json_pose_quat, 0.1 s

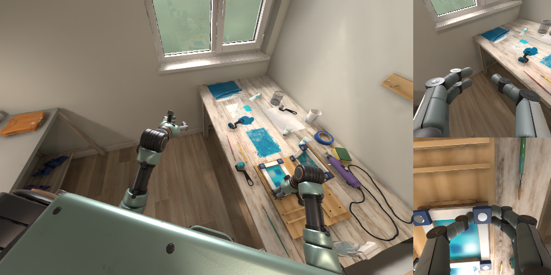R 412 -294 62, -2 3 -100, -48 88 3, 26, tips 0 -21 144, 12 22 146, -12 22 146. L 559 272 295, 87 5 -49, -3 -99 -17, 34, tips 0 26 145, 12 -25 146, -12 -25 146. Base. Head 14 52. Camera 125 18 787, 60 15 -79, 24 -97 0
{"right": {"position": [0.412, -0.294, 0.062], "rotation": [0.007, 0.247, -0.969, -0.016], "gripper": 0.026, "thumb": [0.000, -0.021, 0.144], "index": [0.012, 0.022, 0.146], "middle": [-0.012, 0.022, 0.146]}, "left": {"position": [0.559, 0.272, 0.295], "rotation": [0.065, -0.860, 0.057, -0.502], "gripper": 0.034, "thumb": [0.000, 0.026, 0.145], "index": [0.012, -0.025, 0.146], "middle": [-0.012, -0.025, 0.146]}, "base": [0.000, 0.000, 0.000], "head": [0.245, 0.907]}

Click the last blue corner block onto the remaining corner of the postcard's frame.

{"right": {"position": [0.414, -0.294, 0.056], "gripper": 0.011, "thumb": [0.000, 0.006, 0.131], "index": [0.012, -0.002, 0.137], "middle": [-0.012, -0.002, 0.137]}, "left": {"middle": [-0.012, -0.025, 0.147]}}
